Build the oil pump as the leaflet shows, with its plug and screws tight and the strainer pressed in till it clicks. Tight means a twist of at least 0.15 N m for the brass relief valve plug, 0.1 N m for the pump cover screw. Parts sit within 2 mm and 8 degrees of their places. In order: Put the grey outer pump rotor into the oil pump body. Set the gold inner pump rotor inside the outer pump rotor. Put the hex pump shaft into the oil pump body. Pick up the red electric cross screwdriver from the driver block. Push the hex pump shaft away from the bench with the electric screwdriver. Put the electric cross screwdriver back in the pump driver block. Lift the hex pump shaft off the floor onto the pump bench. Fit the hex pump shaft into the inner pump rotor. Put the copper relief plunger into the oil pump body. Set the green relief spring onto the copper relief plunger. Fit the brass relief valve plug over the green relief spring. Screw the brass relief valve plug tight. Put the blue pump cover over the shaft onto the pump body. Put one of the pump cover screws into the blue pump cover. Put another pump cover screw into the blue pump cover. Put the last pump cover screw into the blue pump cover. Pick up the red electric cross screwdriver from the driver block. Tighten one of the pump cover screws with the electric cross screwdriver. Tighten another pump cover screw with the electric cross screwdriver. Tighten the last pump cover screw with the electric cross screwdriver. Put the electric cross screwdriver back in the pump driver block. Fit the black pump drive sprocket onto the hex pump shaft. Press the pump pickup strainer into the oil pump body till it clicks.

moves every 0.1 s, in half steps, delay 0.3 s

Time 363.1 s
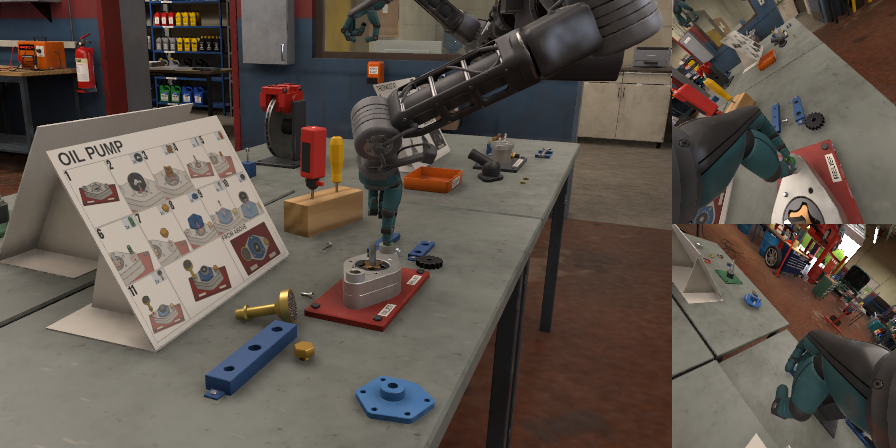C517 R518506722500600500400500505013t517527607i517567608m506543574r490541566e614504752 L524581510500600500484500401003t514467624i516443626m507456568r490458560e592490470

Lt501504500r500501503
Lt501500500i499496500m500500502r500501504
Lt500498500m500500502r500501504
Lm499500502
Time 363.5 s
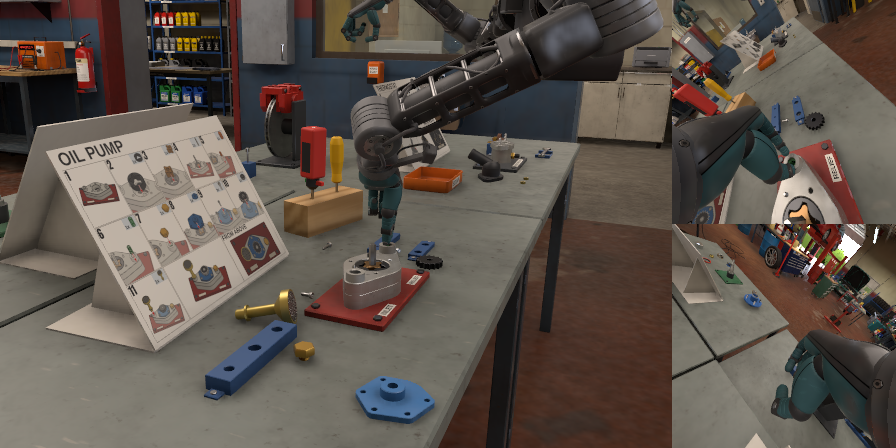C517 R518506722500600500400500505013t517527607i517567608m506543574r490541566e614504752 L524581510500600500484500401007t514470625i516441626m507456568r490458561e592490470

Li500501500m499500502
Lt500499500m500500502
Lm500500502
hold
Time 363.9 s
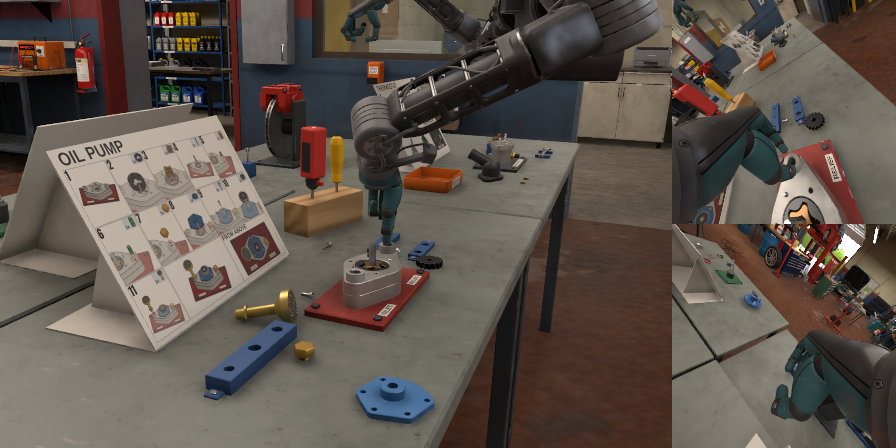C517 R518506722500600500400500505013t517527607i517567608m506543574r490541566e614504752 L524581510500600500484500401011t515471625i515435626m506456572r490460565e592490470

L500496500m500500501
L500478500
L498460498500496500500
L494454486500484500500
L490464474500468500500t500505500i500495500
L484478460500450500500t500510500i500490500
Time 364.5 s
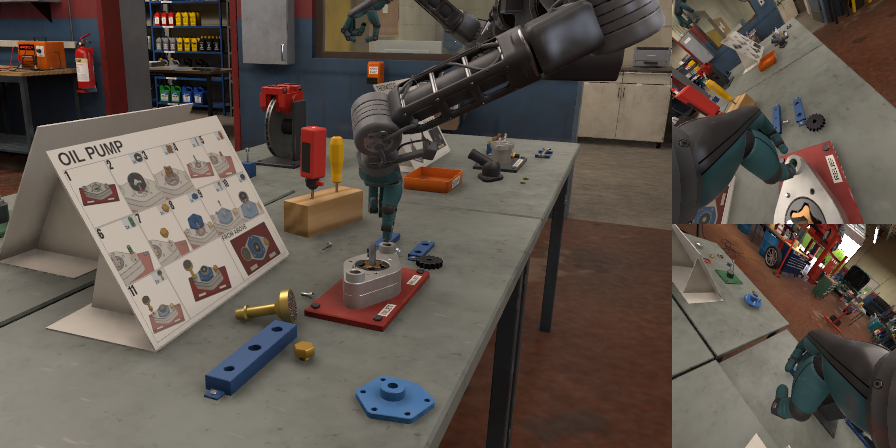C517 R518506722500600500400500505013t517527607i517567608m506543574r490541566e614504752 L524578510500600500484500401010t515471625i515436626m506456574r490460566e593489470

L478492450500438500500
L476500446500434502500
L476500446500434502500
L478500446500432502500
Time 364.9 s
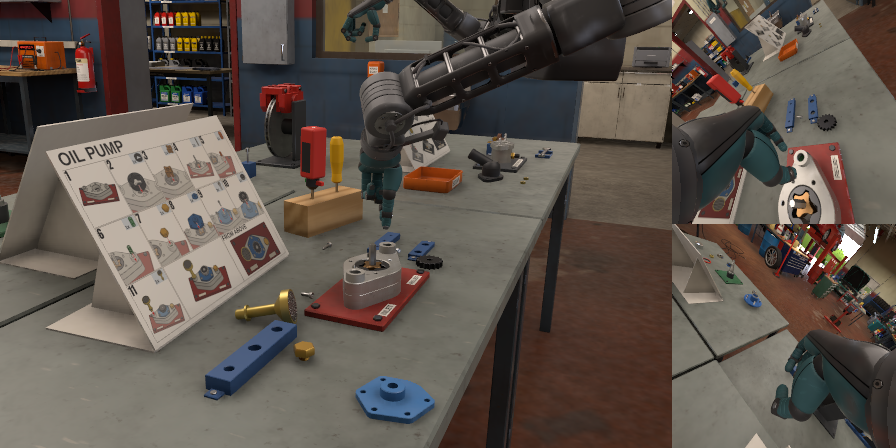C517 R518506722500600500400500505013t517527607i517567608m506543574r490541566e614504752 L521572504501600500509499400019t515477625i515429626m506456574r490460566e598484468

L478500446500432500500
L476500448500434500500
L476500448500434502500
L476500446500432502500
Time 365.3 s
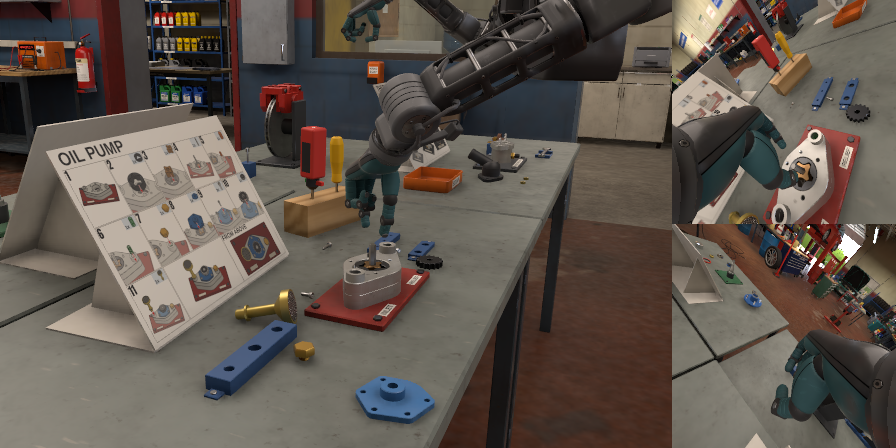C517 R518506722500600500400500505013t517527607i517567608m506543574r490541566e614504752 L516572493500600500554500416024t515481625i515426626m506456574r490460566e603479468

L478500446500434502500
L476498450500436500500
L478498452498440500500
L480498456498444502500
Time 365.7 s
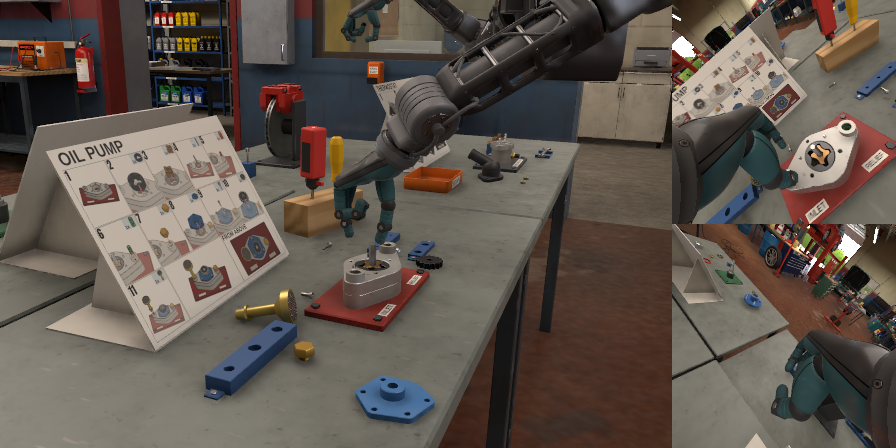C517 R518506722500600500400500505013t517527607i517567608m506543574r490541566e614504752 L512572482501600500586500449025t515481625i515426626m506456574r490460566e606476468

L482500460500448502500
L482500462500448500500
L480500458500446500500
L478500454500442500500
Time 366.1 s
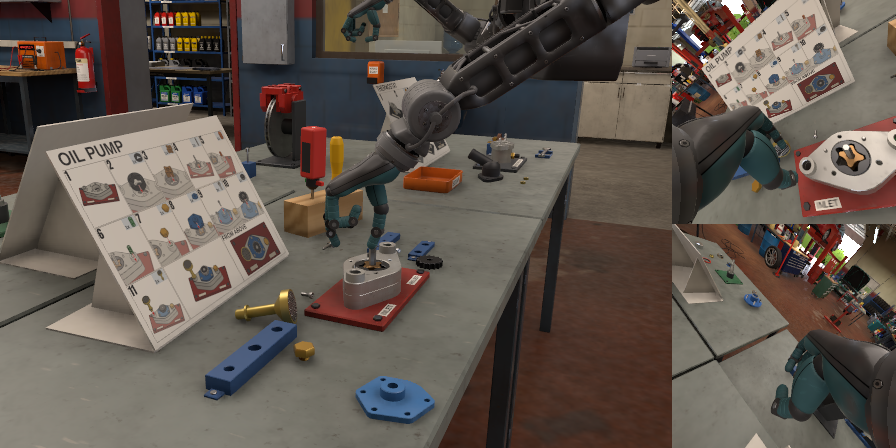C517 R518506722500600500400500505013t517527607i517567608m506543574r490541566e614504752 L507572473500600500599500487025t515481625i515426626m506456574r490460566e605472468

L478500450500438502500
L476498448500434502500
L476498446498432502500
L474498444498432500500
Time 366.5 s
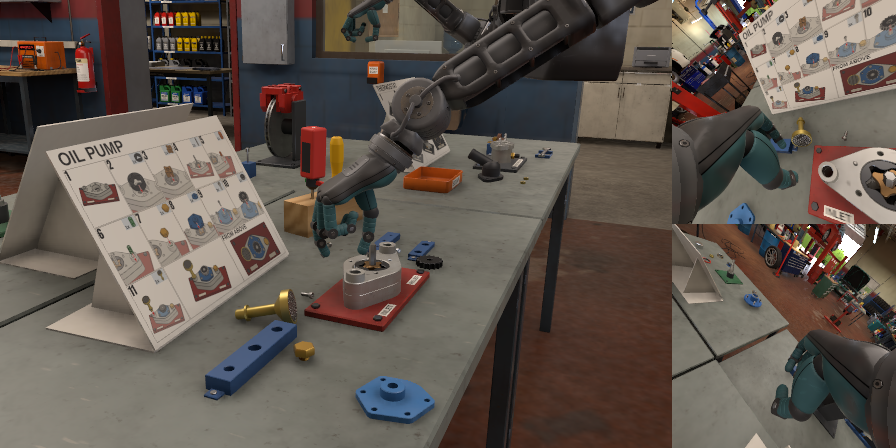C517 R518506722500600500400500505013t517527607i517567608m506543574r490541566e614504752 L504572466501600500598499519025t515481625i515426626m506456574r490460566e603473468

L476500446500432500500
L476500448500432500500
L480510454500440500500
L482526462498452500500
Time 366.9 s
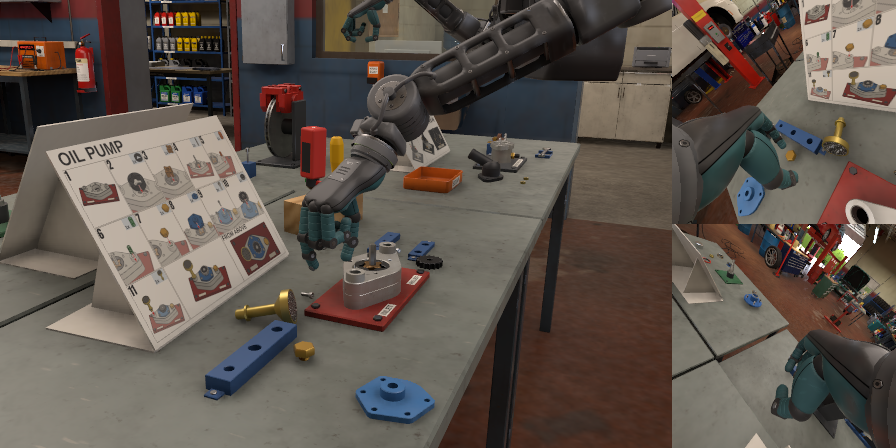C517 R518506722500600500400500505013t517527607i517567608m506543574r490541566e614504752 L499572453500600500576500565025t515481625i515426626m506456574r490460566e600480468

L490546476498468500500
L494558488500484500500
L498556496
L500544500
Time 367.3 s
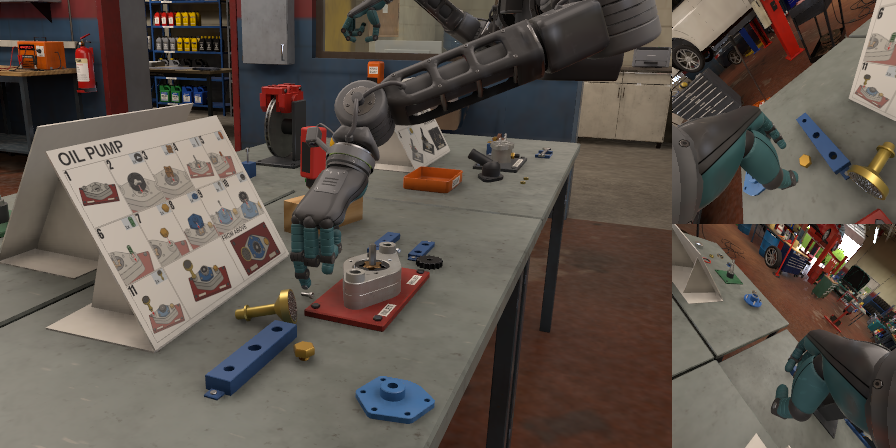C517 R518506722500600500400500505013t517527607i517567608m506543574r490541566e614504752 L495575445500600500545500589025t515481625i515426626m506456574r490460566e592491470

L500526500498500500500
hold
hold
hold
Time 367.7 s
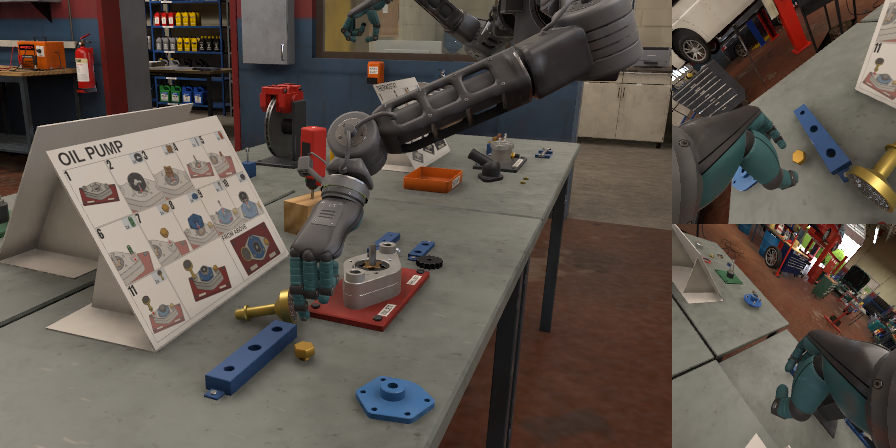C517 R518506722500600500400500505013t517527607i517567608m506543574r490541566e614504752 L494585444500600501542499591025t515481625i515426626m506456574r490460566e588498472

L496508492500496500500
L488518486500490500500
L484530482500488500500e470528516
L484538482500488500500
L490540486500492500500
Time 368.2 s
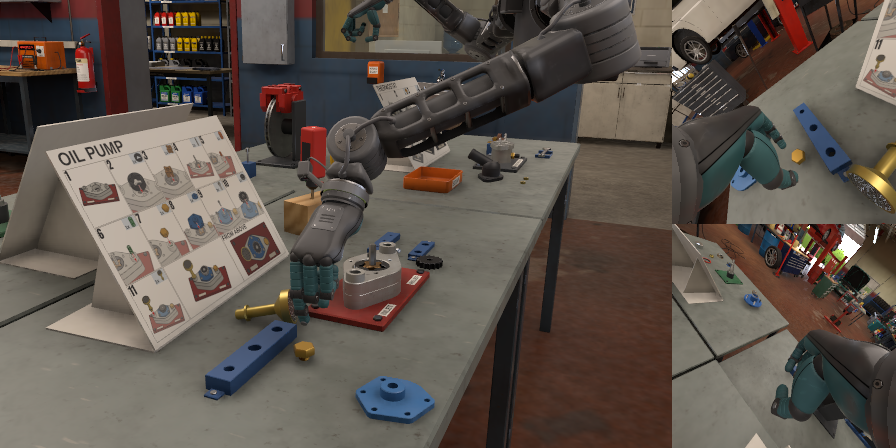C517 R518506722500600500400500505013t517527607i517567608m506543574r490541566e614504752 L494586443500600500541500591025t515481625i515426626m506456574r490460566e588499472

L496536494
L500526500
L500518500
hold
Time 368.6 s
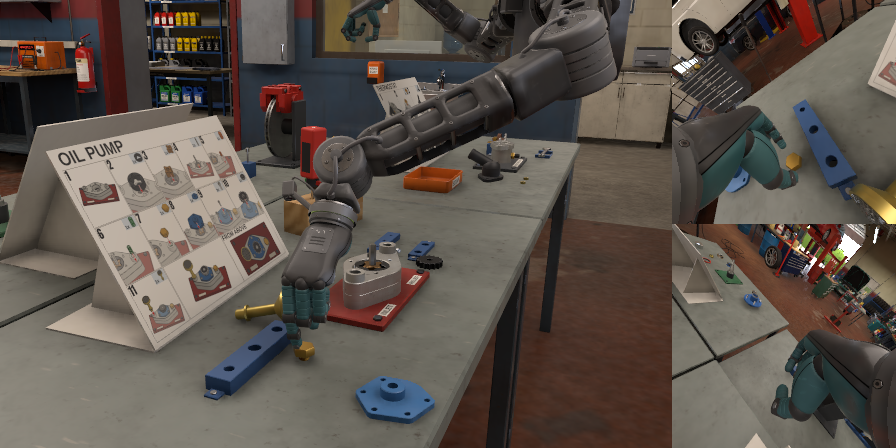C517 R518506722500600500400500505013t517527607i517567608m506543574r490541566e614504752 L491593440501600500534499594025t515481625i515426626m506456574r490460566e582506476

hold
hold
Lt500494500i500507500
hold
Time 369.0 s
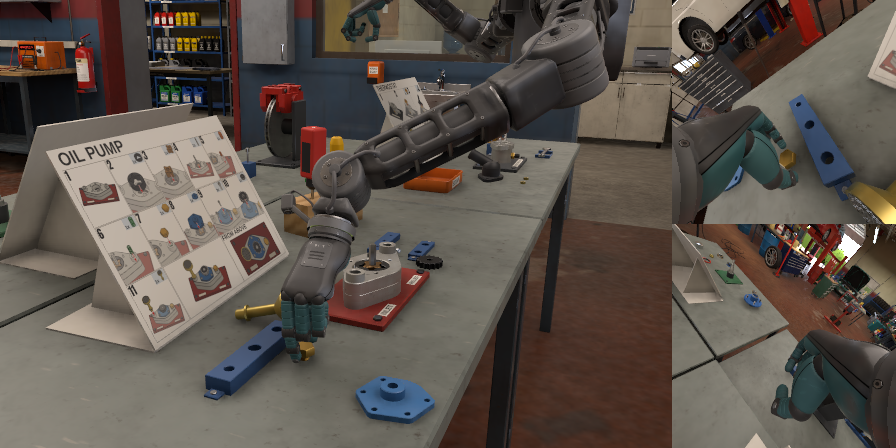C517 R518506722500600500400500505013t517527607i517567608m506543574r490541566e614504752 L491597440500600500533499594025t515481625i515426626m506456574r490460566e581508477

Lt500494500i500507500
Lt500495500i500507500
Lt500495500i500507500
Lt500495500i501508500
Lt500496499i501506498
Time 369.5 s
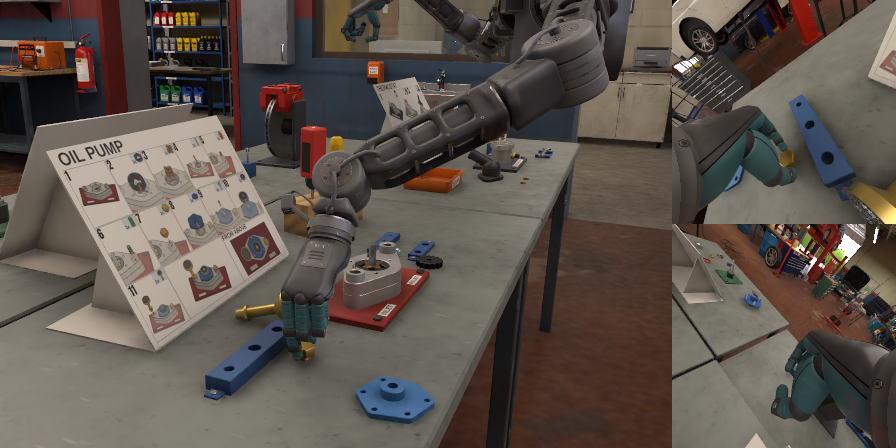C517 R518506722500600500400500505013t517527607i517567608m506543574r490541566e614504752 L491597440500600500533500594016t515475625i515432626m506456574r490460566e581508477

Lt501491497i502511496m500500498r500500498
Lt501485495i502515494m500500497r500500497
Lt502484495m500500497
L500500500t502483496m500500497r500500497
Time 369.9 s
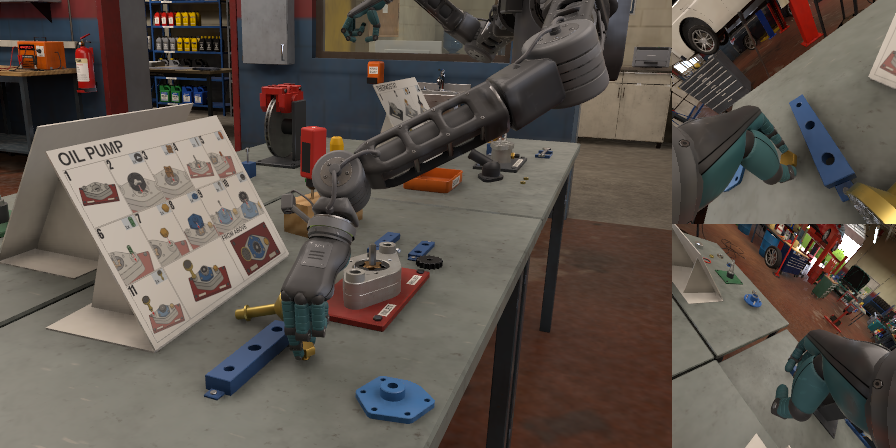C517 R518506722500600500400500505013t517527607i517567608m506543574r490541566e614504752 L491597440500600500533500594012t515473625i515436627m506456574r490460566e581508477

Lt501484496i502514496m500500497r500500497
L500500500t501485496m500500497
Lm500500497r500500497
hold
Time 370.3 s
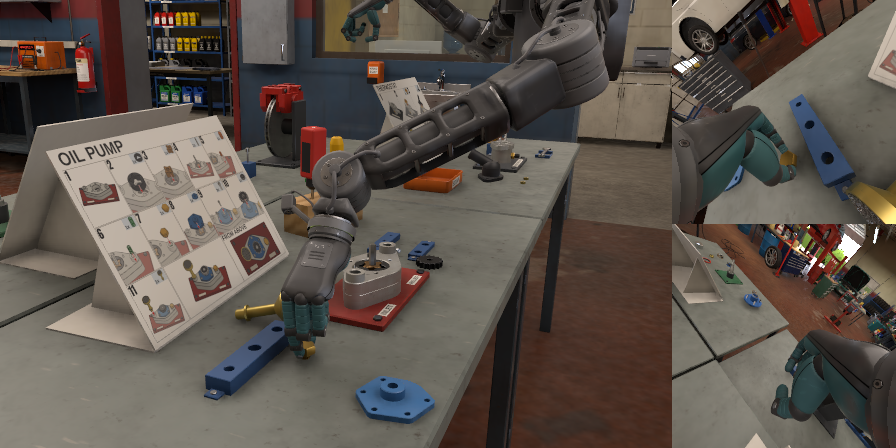C517 R518506722500600500400500505013t517527607i517567608m506543574r490541566e614504752 L491597440500600500533500594011t515473624i515437625m507456571r490460562e581508477

L500496500m500500497r500499497
L500476500
L500452500m500500497
L500422498m500500497r500499499
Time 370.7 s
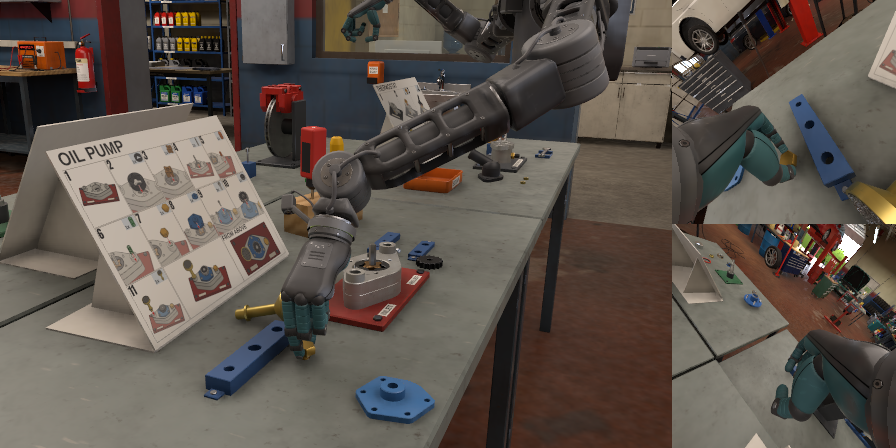C517 R518506722500600500400500505013t517527607i517567608m506543574r490541566e614504752 L491597440500600500533500594011t515472624i515437626m507456567r490460559e581508477

L500402500
L500390502
L504394512500498500500m500499500r499499499
L516420536500496500500
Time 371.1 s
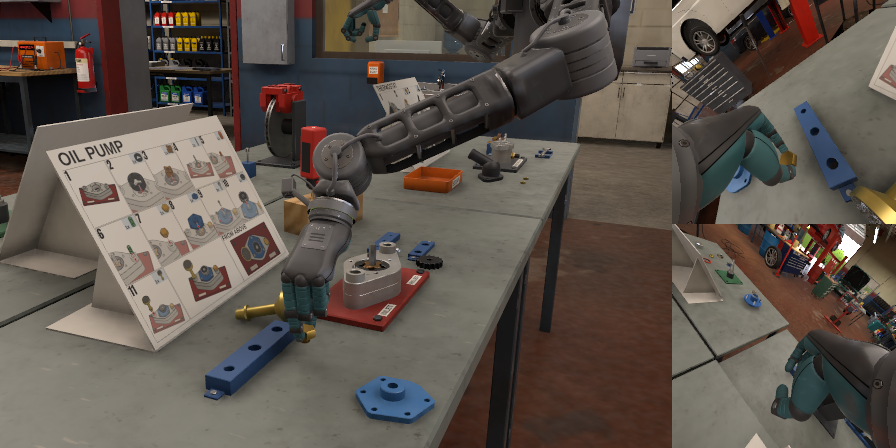C517 R518506722500600500400500505013t517527607i517567608m506543574r490541566e614504752 L491589440500600500533500594011t515472624i515437626m507456564r490459557e583503475

L530450564500494500500
L542480590500494500500
L548494604502494500500
L552502610502492498500
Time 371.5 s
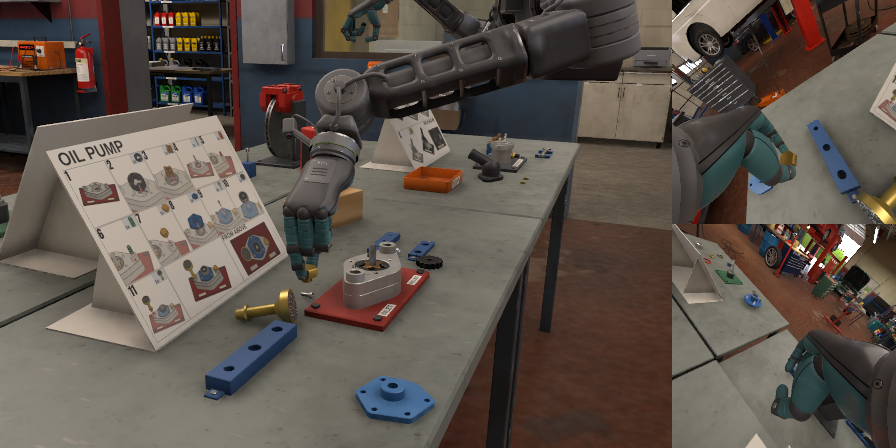C517 R518506721500600500400500505013t517527607i517567608m506543574r490541566e614504752 L492568443500600500532500595011t515472624i515437626m507455563r489457556e589493471

L552504608502492498500
L552504610500492498500
L550504610500492500500
L550502610502492500500
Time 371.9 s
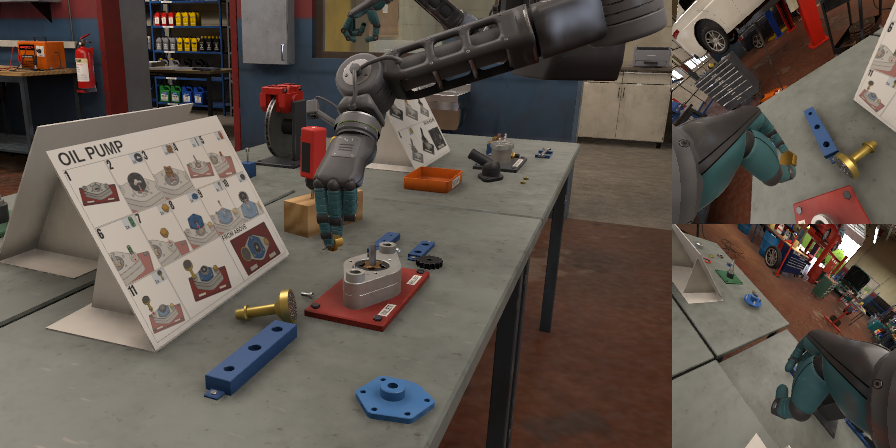C517 R518506722500600500400500505013t517527607i517567608m506543574r490541566e614504752 L500565459499600500529501596011t515472624i515437626m507455563r489457555e594487469

L550504610502492498500
L552502610502492498500
L550504608502492498500
L542512590500492500500
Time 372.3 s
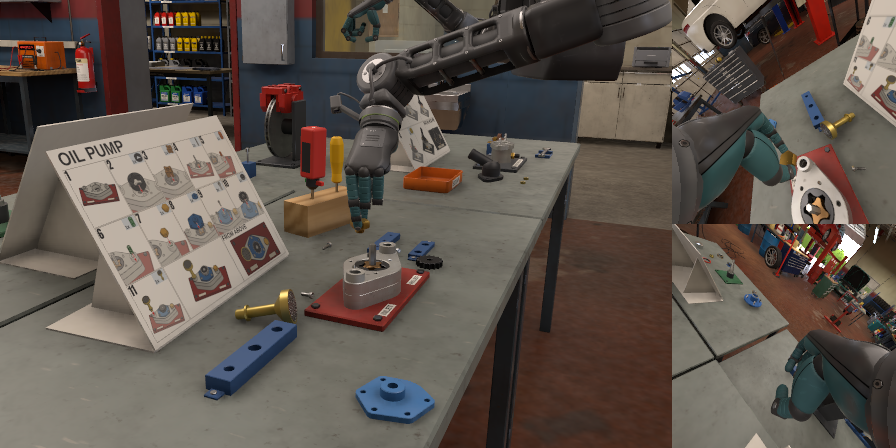C517 R518506722500600500400500505013t517527607i517567608m506543574r490541566e614504752 L512565484499600499522501597011t515472624i515437626m507455563r489457555e595487469

L530524568500494500500e472536512
L516536538e480528510
L504540514
L502542500
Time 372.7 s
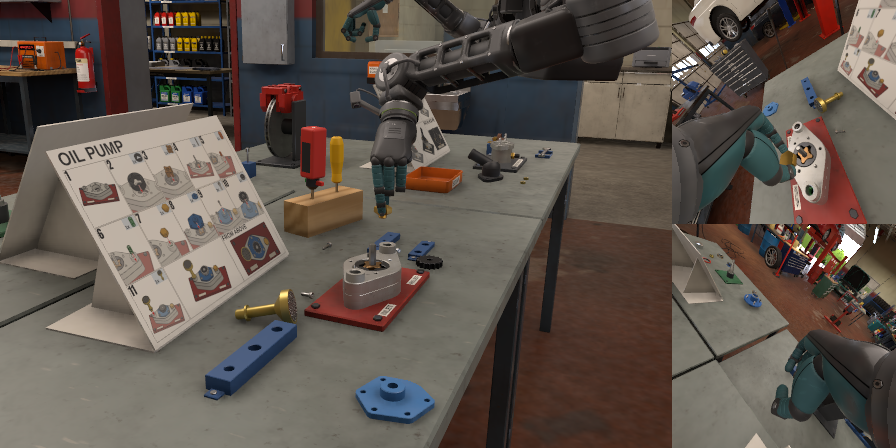C517 R518506722500600500400500505013t517527607i517567608m506543574r490541566e614504752 L521566502500600500518500598011t515472624i515437626m507455563r489457555e591493470

L500534500
L500524500
L500514500
L500508500
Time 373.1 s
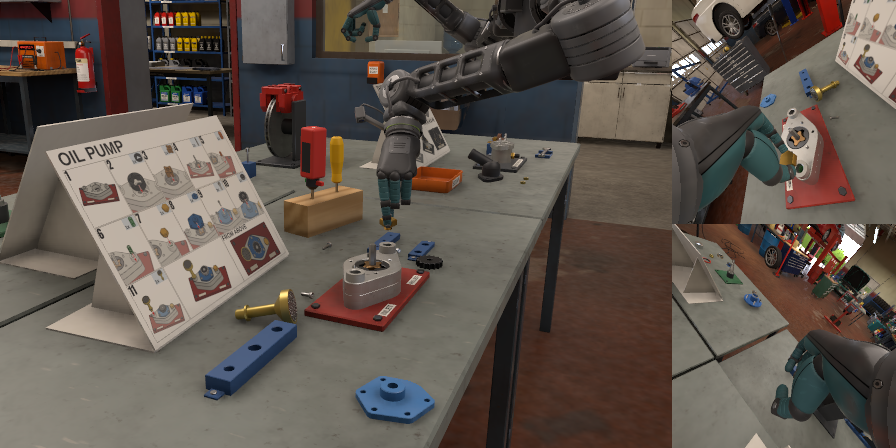C517 R518506722500600500400500505013t517527607i517567608m506543574r490541566e614504752 L524574509500600500516500599011t515472624i515437626m507455563r489457555e588498472

hold
L500502500
hold
hold
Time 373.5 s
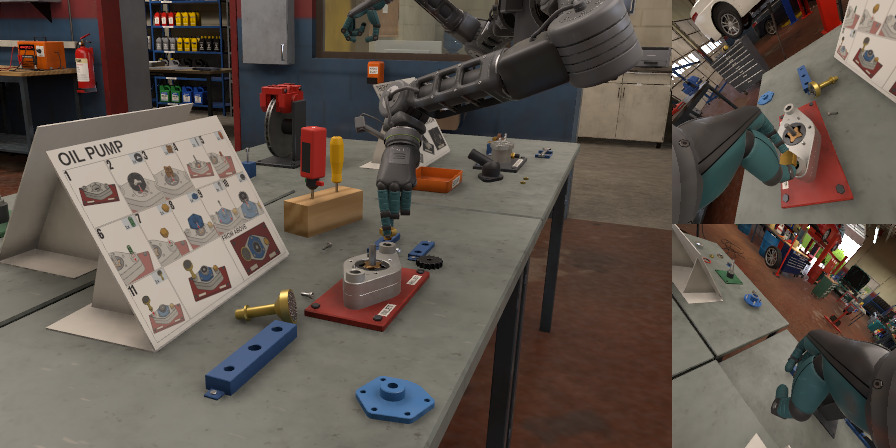C517 R518506722500600500400500505013t517527607i517567608m506543574r490541566e614504752 L524577509500600500516500599011t515472624i515437626m507455563r489457555e588500472

hold
L500502500
L500504500
L500508500
L500510500
L502510500
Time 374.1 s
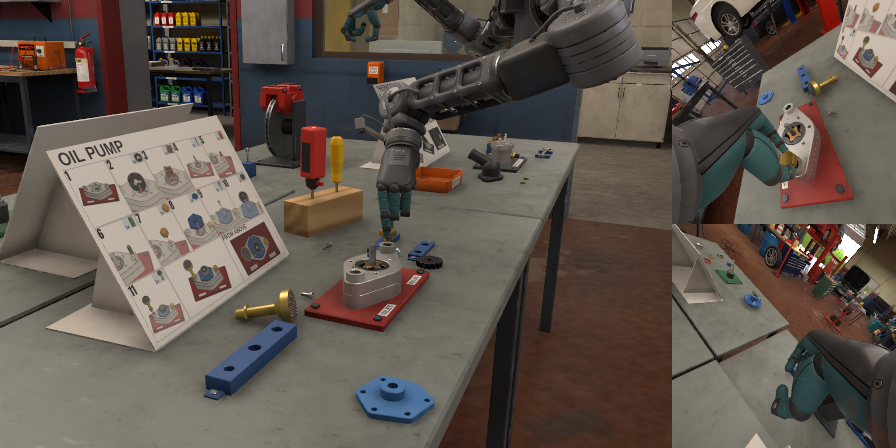C517 R518506722500600500400500505013t517527607i517567608m506543574r490541566e614504752 L524578509500600500516500599011t515472624i515437626m507455563r489457555e588500472

L502508502
L500506500
L500504500
hold
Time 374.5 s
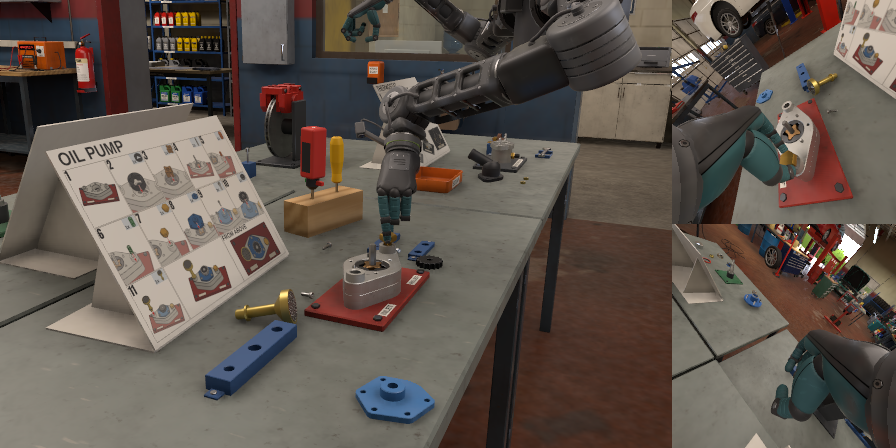C517 R518506722500600500400500505013t517527607i517567608m506543574r490541566e614504752 L524580509500600500516500599011t515472624i515437626m507455563r489457555e588501473

hold
L502502500
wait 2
L502502500500542498500
L502502500500584498500
L504502500500608500500
L504502500500610500500
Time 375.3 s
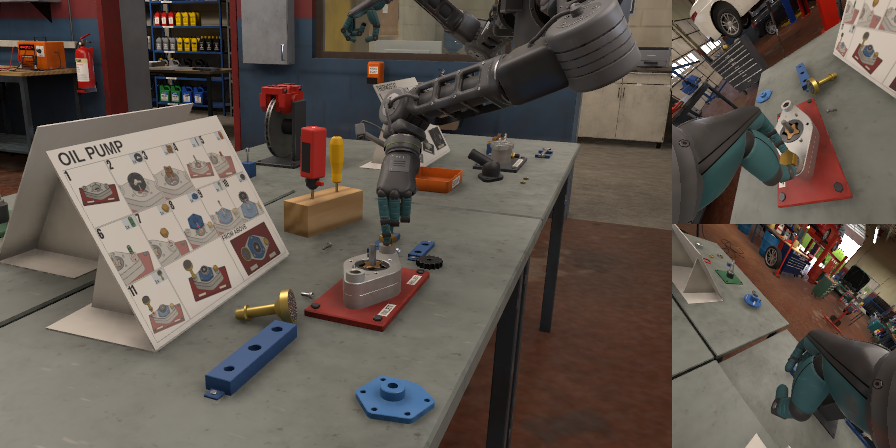C517 R518506722500600500400500505013t517527607i517567608m506543574r490541566e614504752 L524580509500600500517500599011t515472624i515436626m507455563r489457555e588501473

L504502500500612500500
L504502500500612500500
L504502500500612500500
L504502500500606498500t499486496i503516495
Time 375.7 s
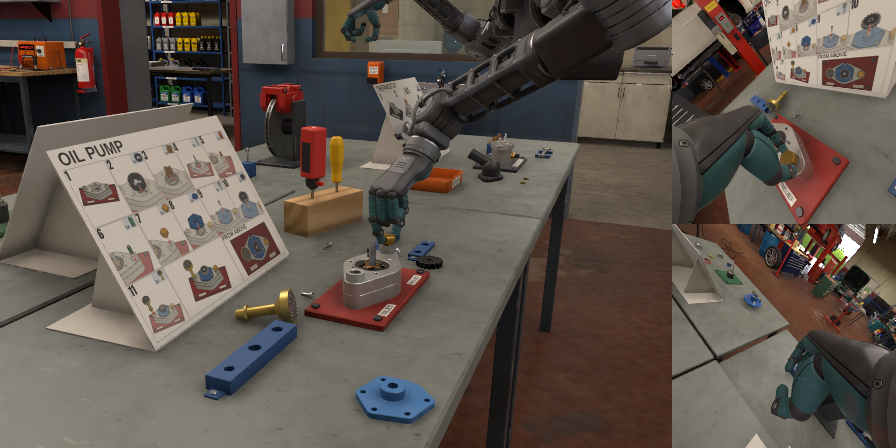C517 R518506722500600500400500505013t517527607i517567608m506543574r490541566e614504752 L524581509500600500578500563011t516472624i515436626m507455563r489457555e597487469

L504502500502582500500
L504502498502554500500
L504502498502538500500
L504502498500532498500e494488502
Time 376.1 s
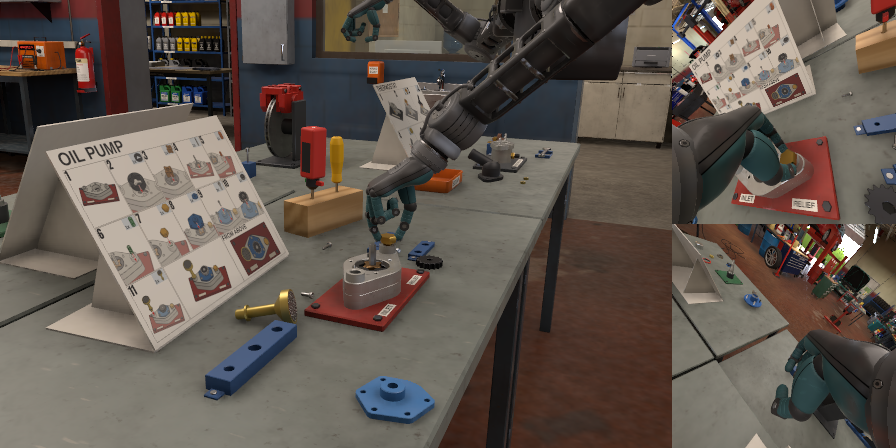C517 R517506722500600500400500505013t517527607i517567608m506543574r490541566e614504752 L524581509500600499600500494011t516471624i515435626m507455563r489457555e604472468

L504502498500532498500
L504502498500532498500
L504502498500532500500
L502502498500532500500
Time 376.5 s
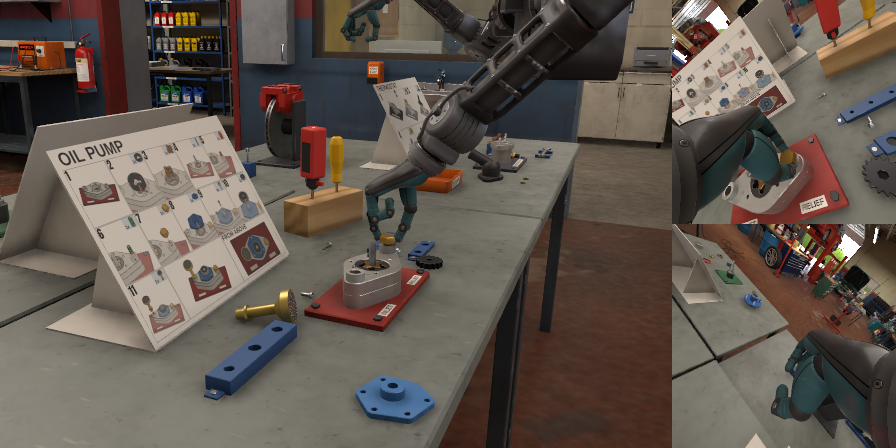C517 R517506722500600500400500505013t517527607i517567608m506543574r490541566e614504752 L524581509500600500595500468011t516471624i516435626m507455563r489457555e603469469

L502502498500532500500
L502502500500534498500
L502502500500534498500
L502502500500534498500e452478522
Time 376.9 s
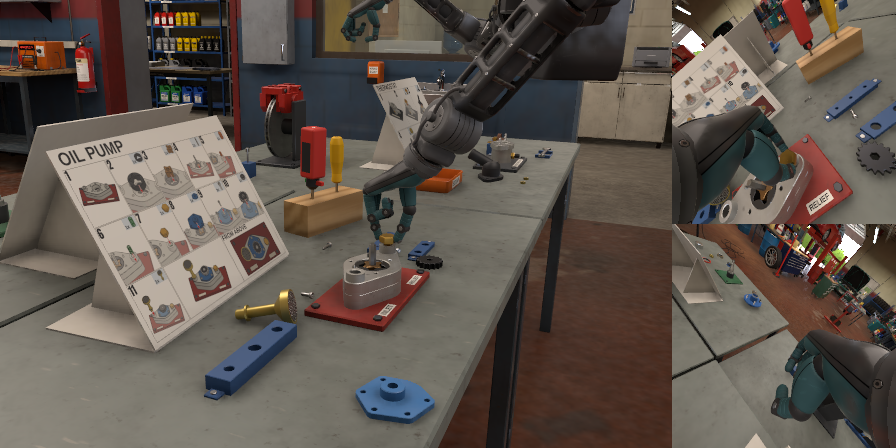C517 R518506722500600500400500505013t517527607i517567608m506543574r490541566e614504752 L524581509499600500586501448010t515471624i516435626m507455563r489457555e595462471

L502502500500534500500
L502502500500546500500
L502502500500574500500
L502502500498598498500
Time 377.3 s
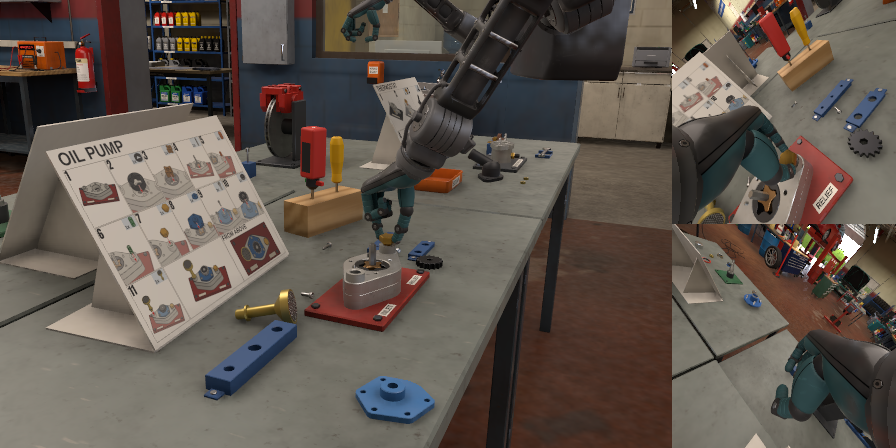C517 R517506722500600500400500505013t517527607i517567608m506543574r490541566e614504752 L524581509500600500573500432011t515471624i516435626m507455563r489457555e583455476

L502502500498608498500
L502502502500610498500
L502502502500610498500e430518546
L502502502500610498500e446526534
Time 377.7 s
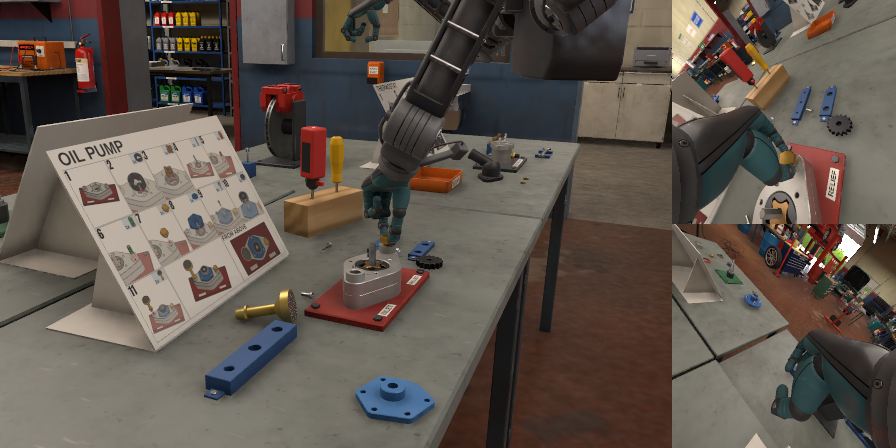C517 R518506722500600500400500505013t517527607i517567608m506543574r490541566e614504752 L524581509499600500525500403011t515471624i516435626m507455563r489457555e570453483

L500502502500608498500e458528526
L500502500500608500500e466526522
L500502500498610500500e468520524
L500502500498590500500t501492498i501509497e478510520
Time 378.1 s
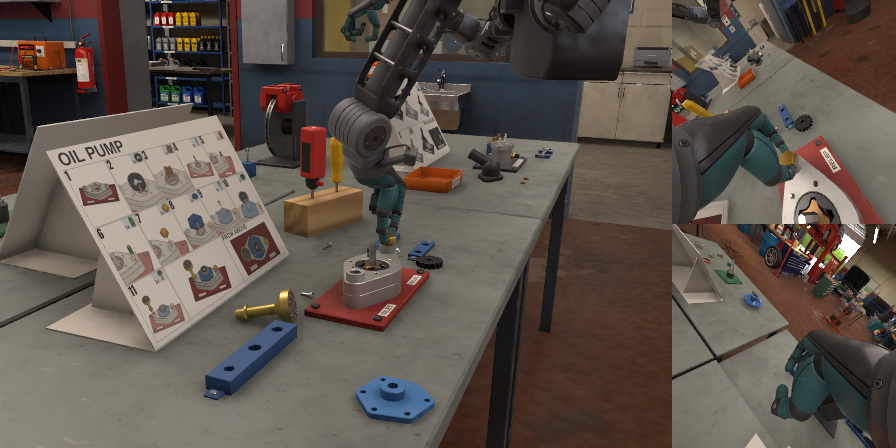C517 R517506722500600500400500505013t517527607i517567608m506543574r490541566e614504752 L524581509500600501451500413011t514472624i516436626m507455563r489457555e556457492

L500502502500550500500t500499500i500501500
Lt500502500i500498500
L500502500t499504500i500496500
Lt499506500i500493500m500500502r500501502
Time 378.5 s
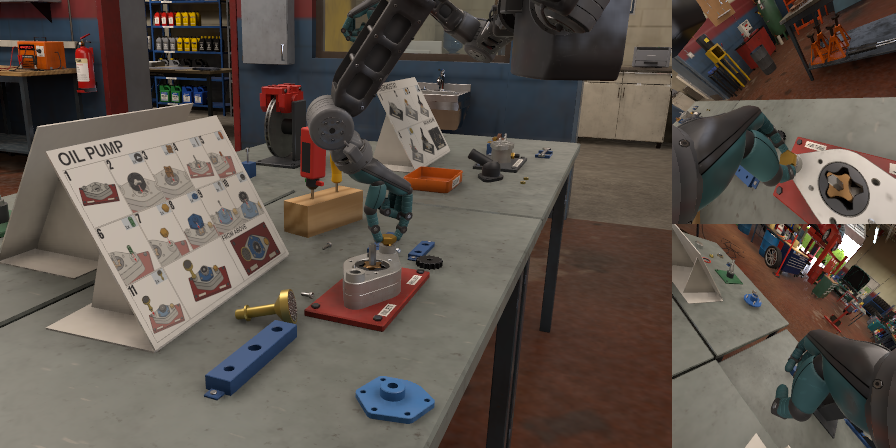C517 R518506722500600500400500505013t517527607i517567608m506543574r490541566e614504752 L524581509500600500407500462012t515472624i516436626m507455563r489457555e550461496

Lm500501506r500501505
Lt500501500r500501506
Li500499500m499500506r501501505
L500500500500482500500m499500505r501501505
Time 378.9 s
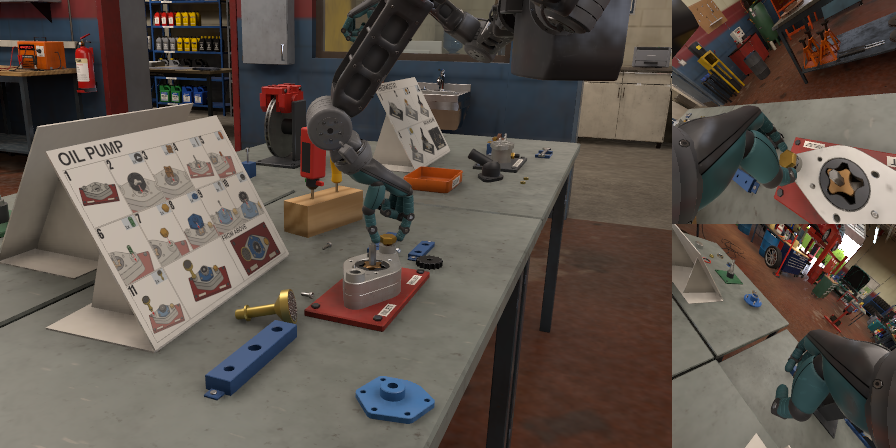C517 R518506722500600500400500505013t517527607i517567608m506543574r490541566e614504752 L524581509500600500407500464020t515477624i515430626m507455564r489458556e550461497

L500500500498442500500m500501505r501501504
L500500498498406500500m500500502
L500500498500392502500m500500502r500500502
L502500500502390502500
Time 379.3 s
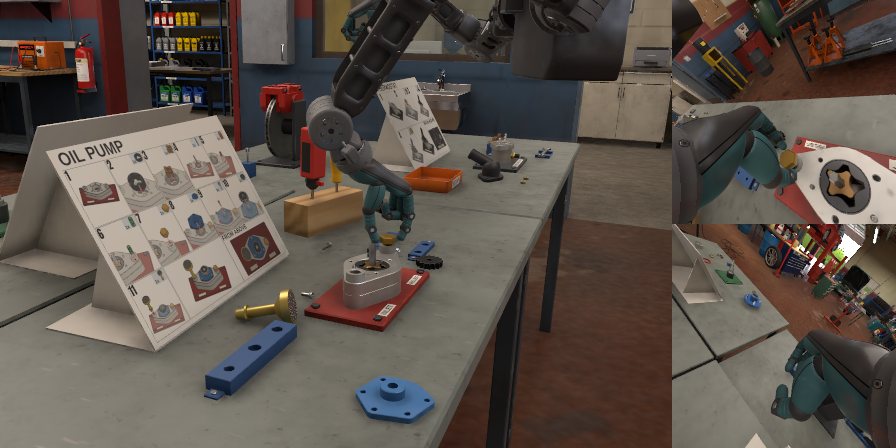C517 R518506722500600500400500505013t517527607i517567608m506543574r490541566e614504752 L524581509500600500408500461020t515478624i515428626m506456571r490459563e550461496

L502500500502390502500
L502500500500390500500
L500500500500392500500
L500500500500392502500
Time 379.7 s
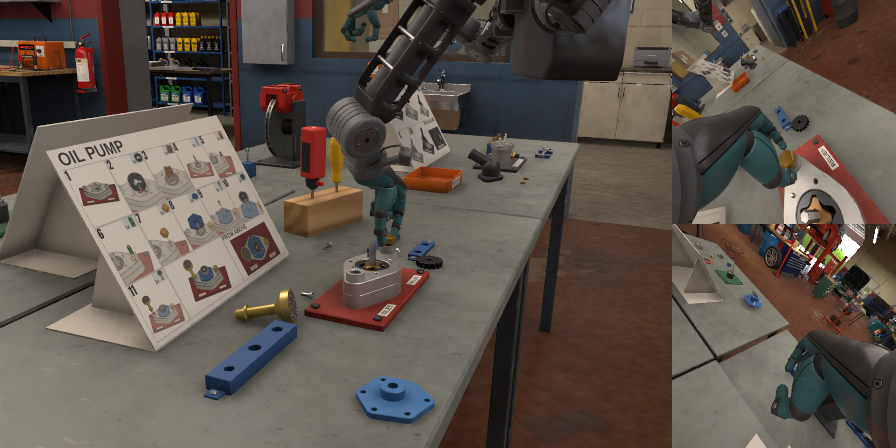C517 R518506722500600500400500505013t517527607i517567608m506543574r490541566e614504752 L524581509500600500463500407020t515477624i516428626m506456574r490460566e562462485

L500500500500392502500
L502500500500392502500
L500500498500396502500
L502500498500400502500
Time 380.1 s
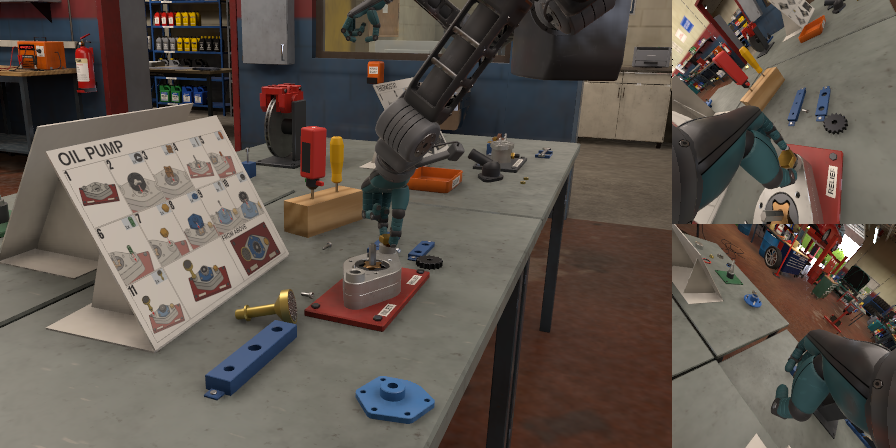C517 R518506722500600500400500505013t517527607i517567608m506543574r490541566e614504752 L524581509500600500537500407020t515477624i516428626m506456574r490460566e578460477

L500500498500400500500e570540476
L500500502500398500500
L498500500498394502500e524552488
L498500500498392502500
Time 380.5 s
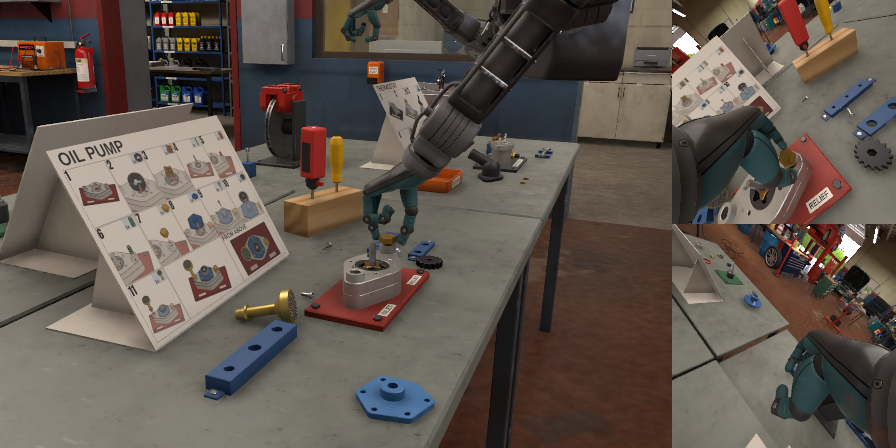C517 R518506722500600500400500505013t517527607i517567608m506543574r490541566e614504752 L524581509500600500589500455020t515477624i516428626m506456574r490460566e593461472

L498498498498390502500
L496498498498390500500
L496500498498390500500
L498500498498392500500
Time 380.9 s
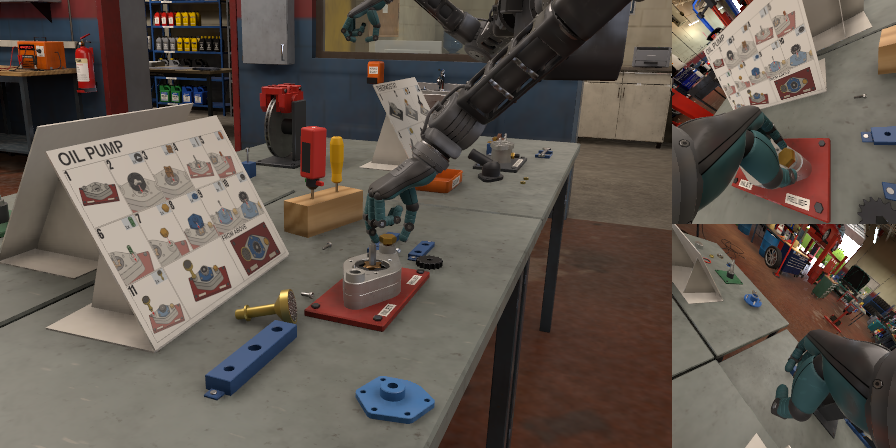C517 R518506722500600500400500505013t517527607i517567608m506543574r490541566e614504752 L525581509500600501596499527020t515477624i516428626m506456574r490460566e600471469

L498500498498390500500
L498500498498400500500e462608532
L498500498498436498500
hold
